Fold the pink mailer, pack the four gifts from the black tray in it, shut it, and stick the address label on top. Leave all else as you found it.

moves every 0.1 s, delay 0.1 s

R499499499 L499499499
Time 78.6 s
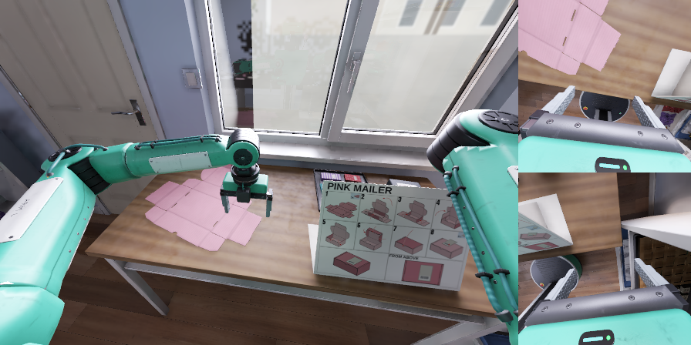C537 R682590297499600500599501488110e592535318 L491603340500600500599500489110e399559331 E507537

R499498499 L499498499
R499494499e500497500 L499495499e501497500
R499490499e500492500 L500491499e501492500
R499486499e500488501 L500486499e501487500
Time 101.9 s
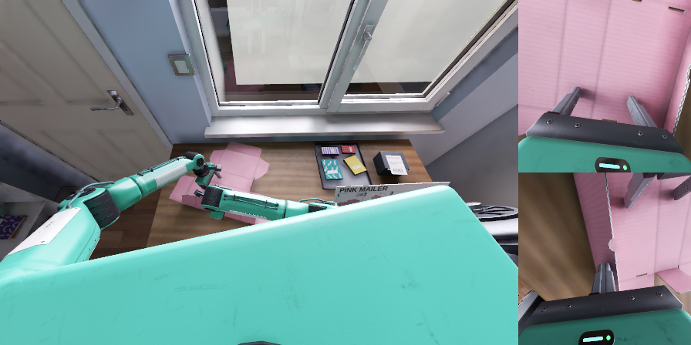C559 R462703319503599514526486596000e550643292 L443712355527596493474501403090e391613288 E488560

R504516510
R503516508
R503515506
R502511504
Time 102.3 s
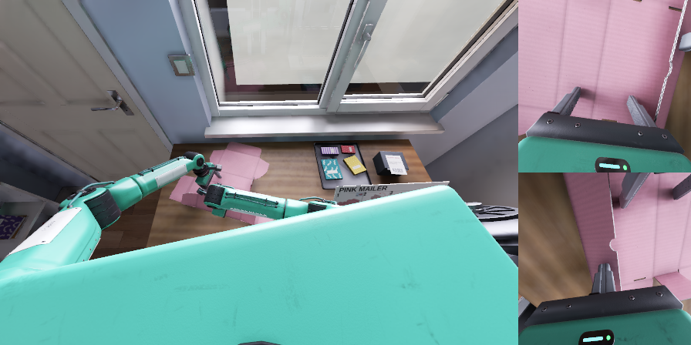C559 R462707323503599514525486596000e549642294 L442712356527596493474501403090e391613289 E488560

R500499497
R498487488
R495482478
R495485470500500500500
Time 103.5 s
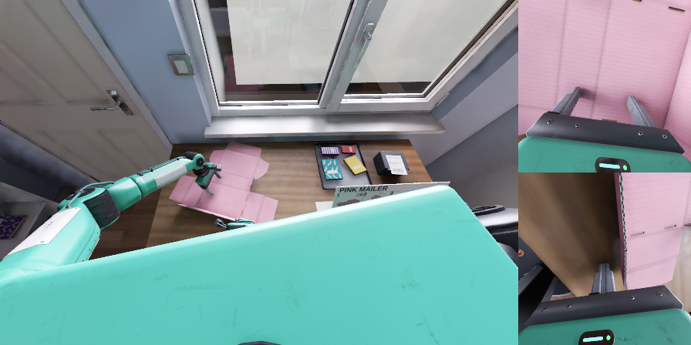C559 R486710295507597525525474593000e573647280 L443712355527596493474501403090e390613288 E488560

hold
hold
hold
hold
R499501501501500500500
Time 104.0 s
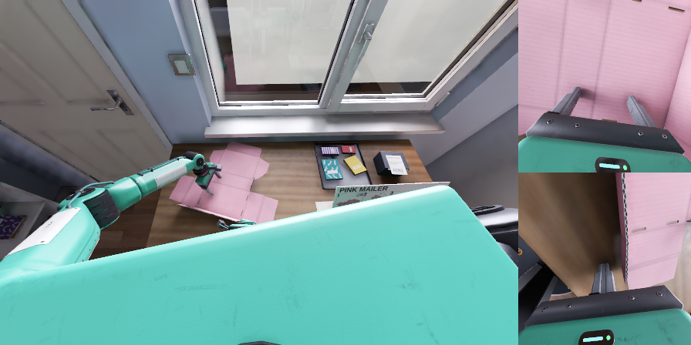C559 R487710295507597525525474593000e575647279 L443712355527596493474501403090e391613288 E488560

hold
hold
hold
R504501513498500501500
R509501525498500503500
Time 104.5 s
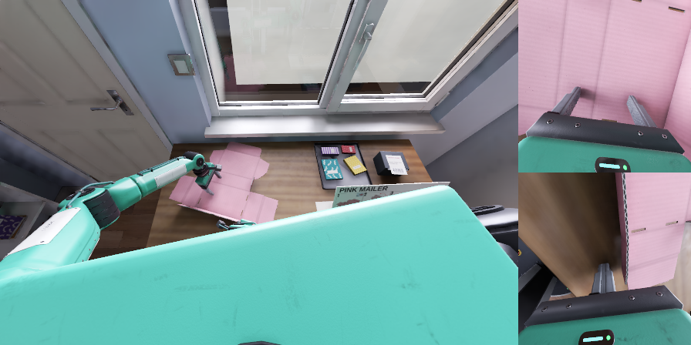C559 R487710295507596526525474593000e575647279 L443712355527596493474501403090e391613288 E488560

R511501532498500504500
R510501531497500504500
R503500533497500504500
R495500532498500504500
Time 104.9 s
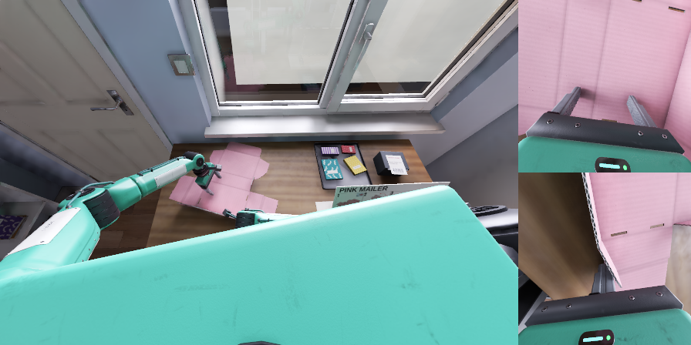C559 R490710307502598522526478594000e580644284 L443712355527596493474501403090e390613288 E488560

R485500530498500504500e491496518
R478500526498500504500
R472500520498499504500
R470500513498499504500
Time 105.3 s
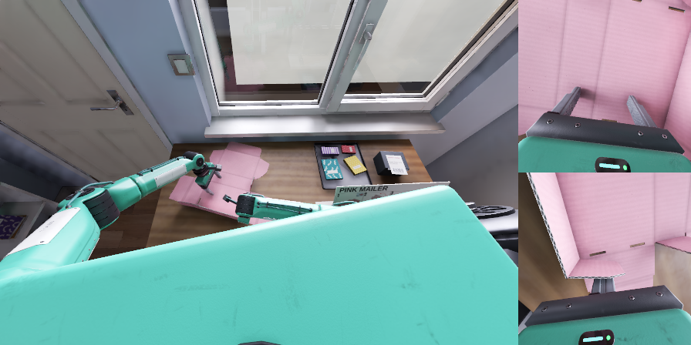C559 R485710319496598519527483595000e577642291 L443712355527596493474500403090e390613288 E488560

R469499505498500505500
R472500498498500505500
R476500493498499504500
R481500491498499504500
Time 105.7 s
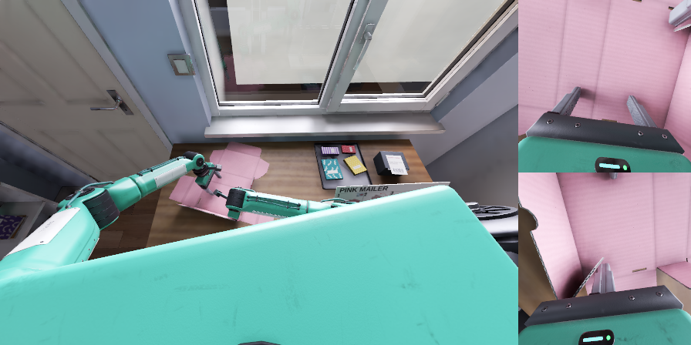C559 R472710321489598515527488595000e567643292 L443712355527596493474501403090e390613288 E488560

R488500493
R496500500499500501500
R503499511
R506498521499502500500 L500515495
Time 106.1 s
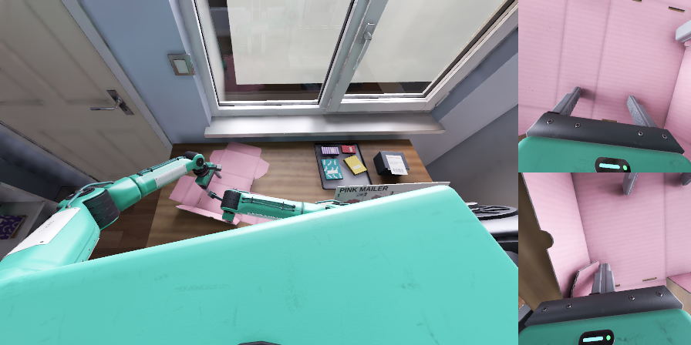C559 R467710319486598513527491596000e564643292 L443712355527596493474501403090e390613288 E488560

R508497524498513501500 L501505496
R509495522497525501500 L500493496500501500460e493494500
R511495517496530501500 L487482491503501502460
R512495511497531501540 L470474486507500504460
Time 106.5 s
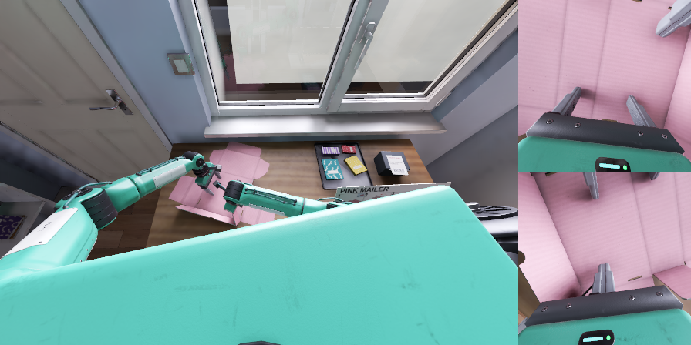C560 R471709327488598512545494589000e565643291 L443711353527596493473500404077e389612286 E488560

R511497505499531501540 L453478480508499505460
R510498502500531500540 L443486477509500505460
R511499500500531500540e494505485 L438495477508500505474e461482465
R512499500500531500537 L438501477508499506500e466483465
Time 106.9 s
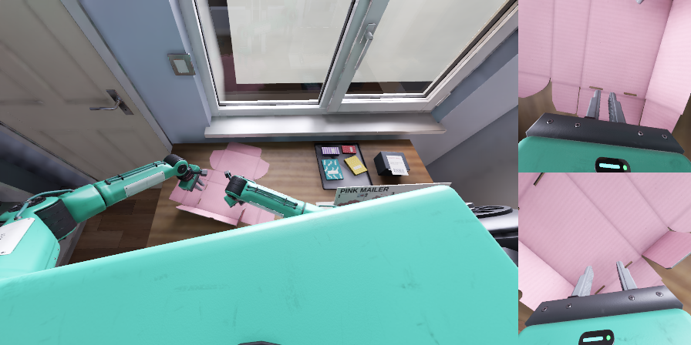C560 R475708331493599514581497559052e563646284 L425702346519598504473510404007e370604274 E488560

R512500499500531500500 L444504471508499506500e470486462
R512501497500531501500 L453507462508499505500e473488458
R511501495501531501500 L469510451509499504500
R510502495502531501500 L487512446509499504500
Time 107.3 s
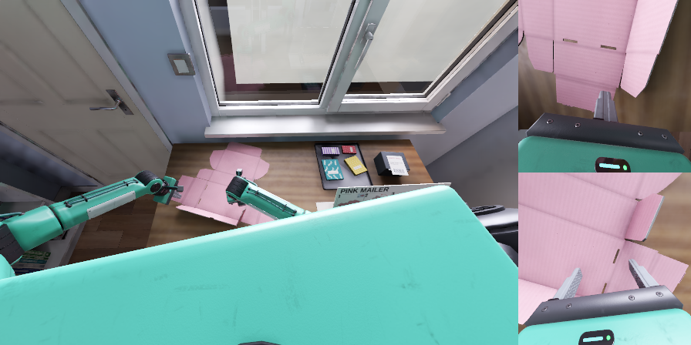C560 R481708331500599515599498516089e561648276 L401704333511598516473519405000e357597257 E488560

R509505495502526501500 L515512463506499502500
R507509496502520501500 L533509484
R505512499501511501500 L528505497
R503513500 L511502500500500501500
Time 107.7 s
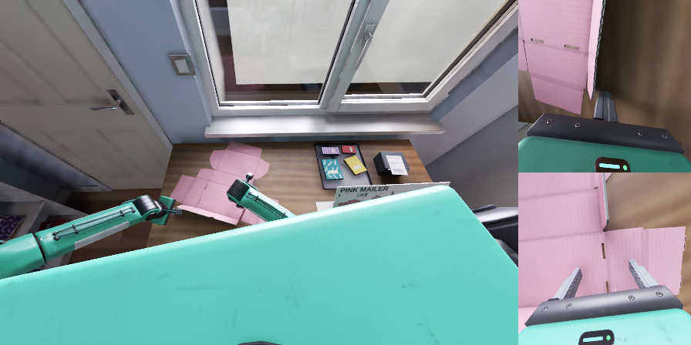C559 R484710330505598517597499476089e558650268 L404709318508596525474526407000e355600246 E488560

R500511500
R500512499
R500513499500500500500
L500500501
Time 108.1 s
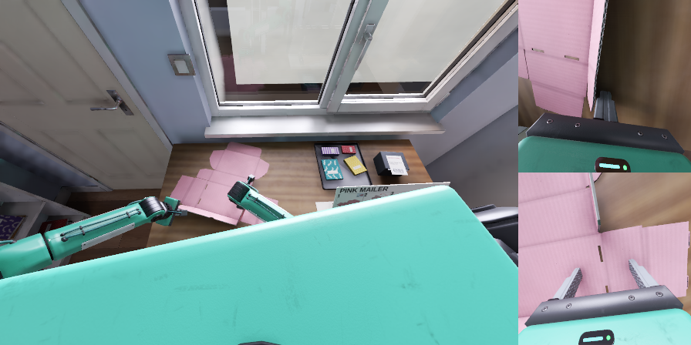C559 R484713330505598517596500473090e556650268 L406710318507596525474526407000e355601247 E488560

hold
hold
hold
hold
R500513499 L503500512498500499500
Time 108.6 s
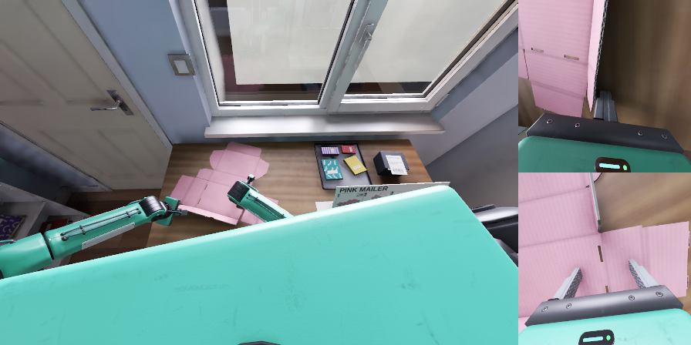C559 R484713330505598517596500473090e556650268 L406710318507597525474526407000e355601247 E488560

R500514499 L505501524496500498500
L507500530496500498500
L509500531496500498500
L515499529496500498500
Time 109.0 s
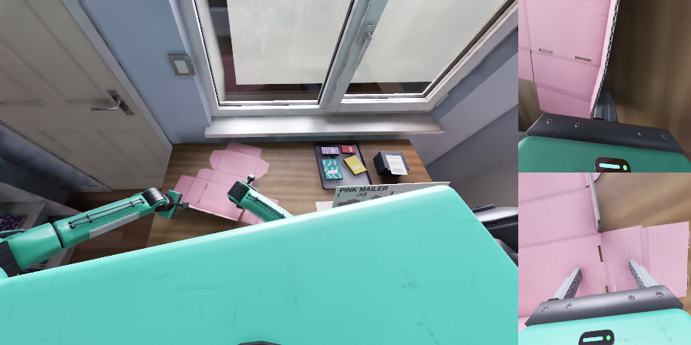C559 R484713331505598517596500473090e556650268 L407710326509597521474523406000e358602254 E488560

L521499525496500498500
L528499517496501498500
L532500510496501498500
L533500502496500498500
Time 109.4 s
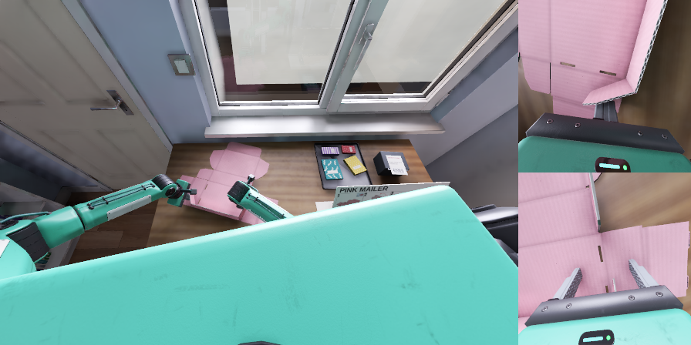C559 R484713330505598517596500473090e556650268 L416710336512598515474518405000e364605265 E488560

L532499495496500498500
L528499487496500497500
L523500483496500497500e503502502
L517500481496501498500
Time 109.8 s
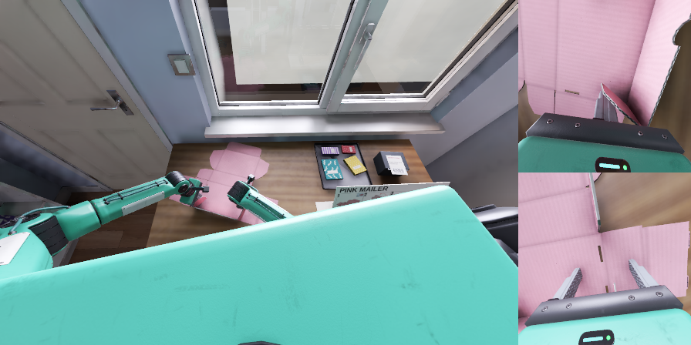C559 R484713330505598517596500473090e556650268 L429710335516598509475513404000e369609269 E488560

L512500483496501498500
L506500488
L502500498499500499500
L503499511
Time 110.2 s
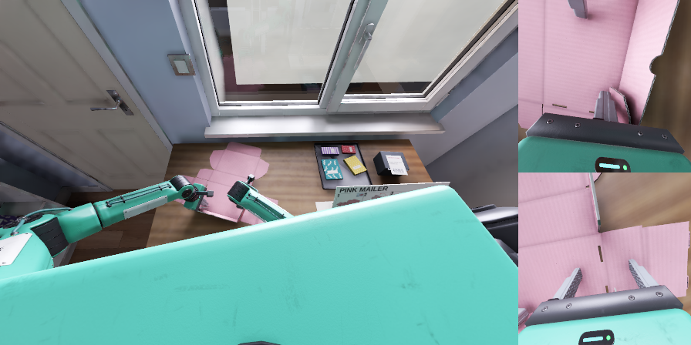C559 R484713330505598517596500473090e556650268 L435710328519598504474509404000e369609268 E488560

L506497523
L509495533
L509493539499497501500
L501490539496486502500
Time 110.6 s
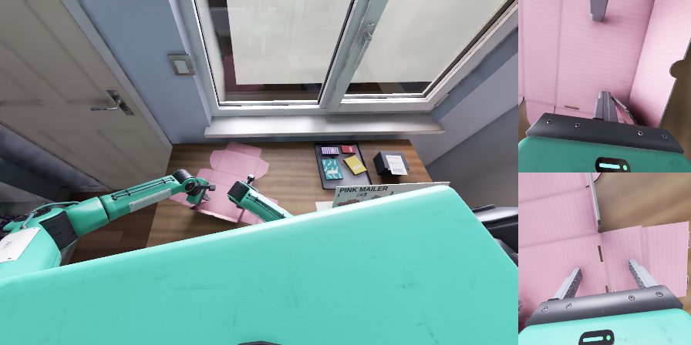C559 R484713330505598517596500473090e556650268 L437709337519598504474509404000e373610274 E488560

L491488535492475503500
L483489531491469504500
L481491531491467504500
L480495527493467504500e512496515
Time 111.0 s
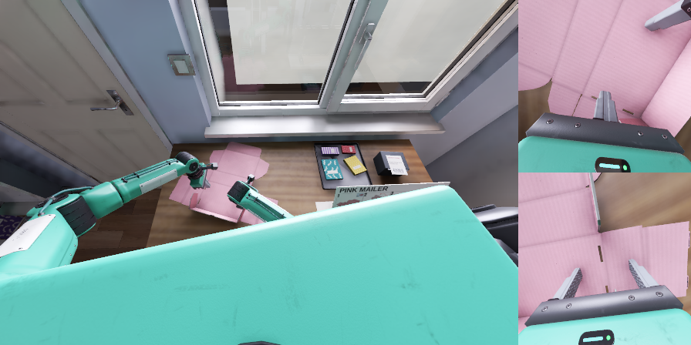C559 R484713330505598517596500473090e556650268 L434704352515599500506499400000e380609283 E488560

L480498525497467504500e509497512
L479501523499467504500
L477504521499467505500
L476504521499467505500
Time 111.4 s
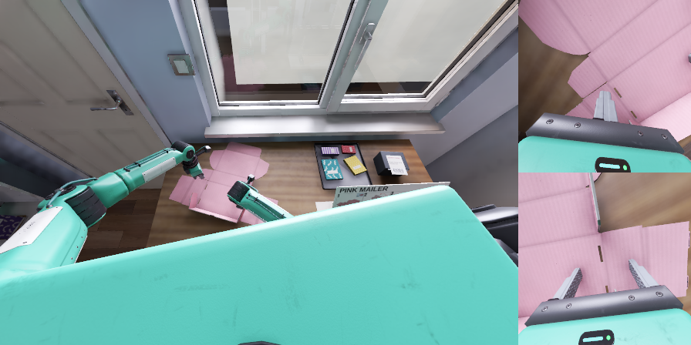C559 R484713330505598517596500473090e556650268 L425703363510599499554494416000e385609287 E488560

L477504521499467505500
L478506519499467505500
L480509518499469505500
L485516514500478503500
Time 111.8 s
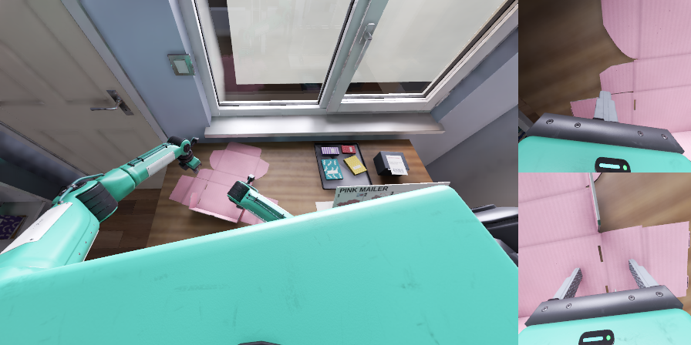C559 R484713330505598517596500473090e556650268 L415705372503600500588497452000e391610291 E488560

L490521509500488502500
L495519503500495501500
L499513501
L499507500
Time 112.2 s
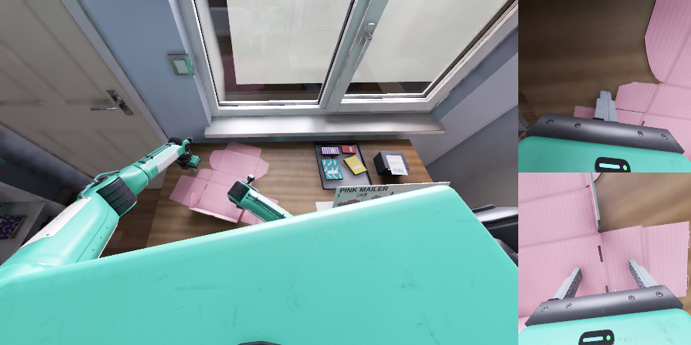C559 R484713330505598517596500473090e556650268 L410712376501600500596499474000e401612296 E488560

hold
hold
L506502497
L511500495500500500500
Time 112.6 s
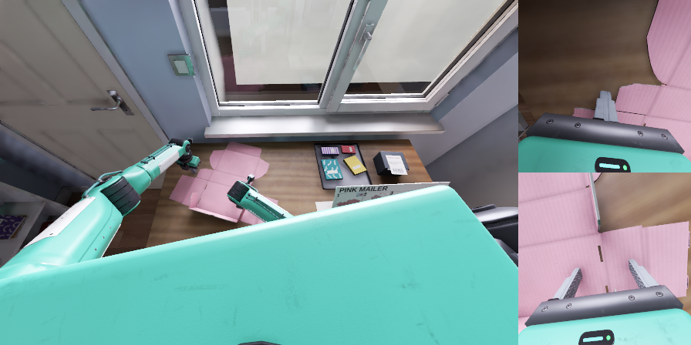C559 R483713331505598517596500473090e555650268 L410713376500600500597500474000e402612297 E488560

L513500495500500500500e495499498
L508500497
L505495499
L505491498
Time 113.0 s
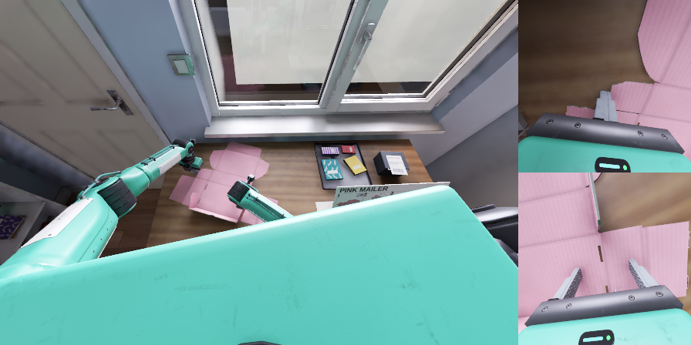C559 R484713330505598517596500473090e556650268 L413713374499600501597501474000e400612295 E488560

L506488498499500498500
L506486498499501497500
L508484497498501494500
L511483497497500491500
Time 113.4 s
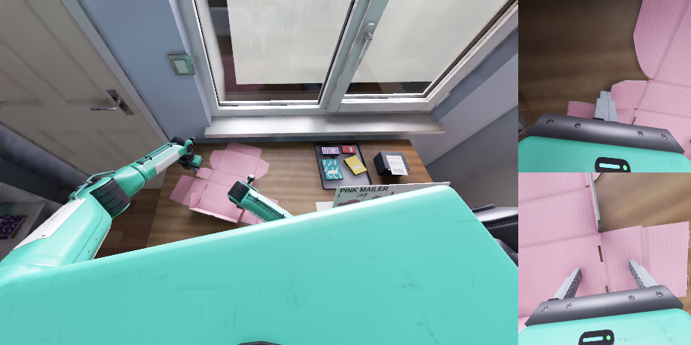C559 R484713330505598517596500473090e556650268 L414708374500600500597500474000e396610294 E488560

L515483496497500489500
L519484494497501488500
L524488493497501490500
L528492492497500492500
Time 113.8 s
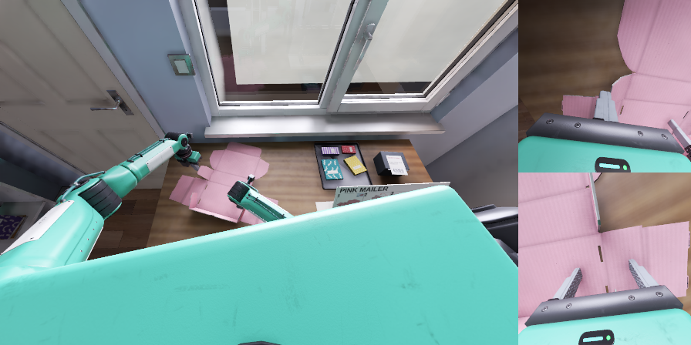C559 R484713330505598517596500473090e556650268 L419701373514599497596486474000e392609292 E488560

L529496492
L529500492500500500500
L528505492501500504500e506503502
L526510493502500506500e510503504
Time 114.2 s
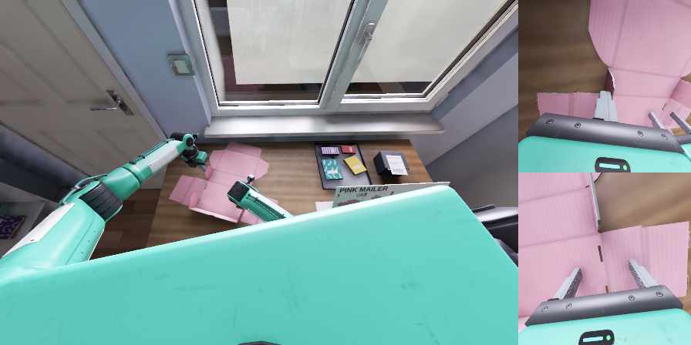C559 R484713330505598517596500473090e556650268 L431699370520598495595479475000e392611291 E488560

L522516494502500506500
L518520495502500506500
L512521496502500505500
L508518498501501504500
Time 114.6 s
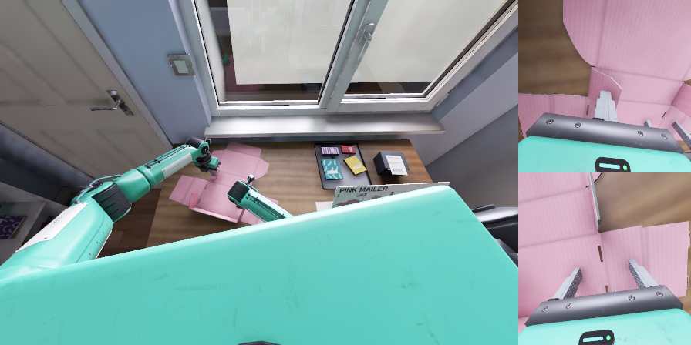C559 R484713330505598517596500473090e556650268 L441705367511599497596489475000e398613292 E488560

L504511498
L501501500
L495486500500500498500
L490471500499501497540
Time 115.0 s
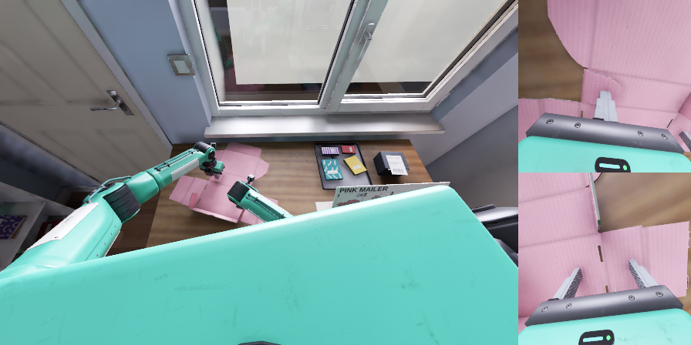C559 R484713330505598517596500473090e556650268 L443710366507600498596493474000e401615293 E488560

L485466500500511498540
L483467500502523500540
L482467501503529501540e475478502
L483469502502531502540
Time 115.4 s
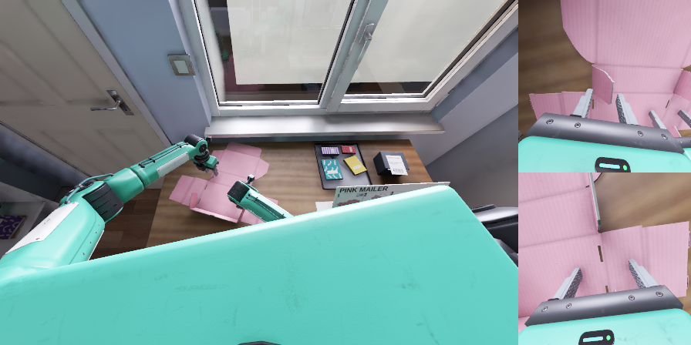C559 R484713330505598517596500473090e556650268 L438697366509600498590491458053e391610291 E488560

L489481502501531501537
L495494500499531500500
L498499500498531501500
L499499501498531501500
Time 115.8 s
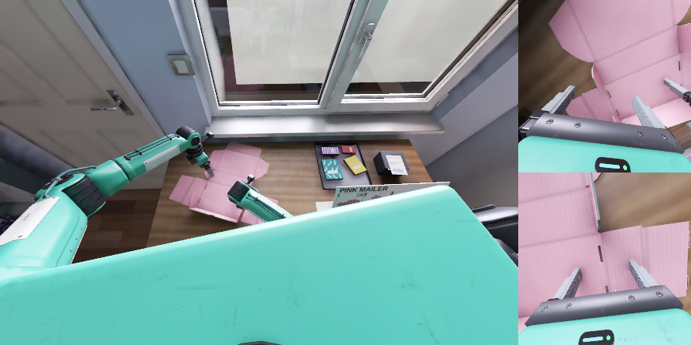C559 R484713330505598517596500473090e556650268 L433688367506600497561494421110e386603293 E488560

L498500500498531501500
L498500500498532500500
L498500501499531500500e504493508
L498502501499530501500
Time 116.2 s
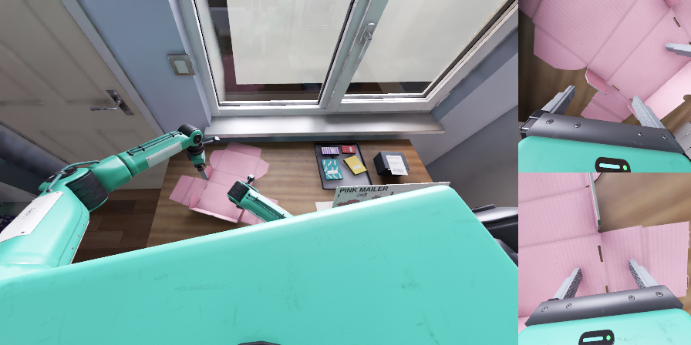C559 R484713330505598517596500473090e556650268 L432688367502600492518492402110e388601296 E488560

L498511501497527501500
L498521502496522501500
L498528502496514501500
L499529502497507500500
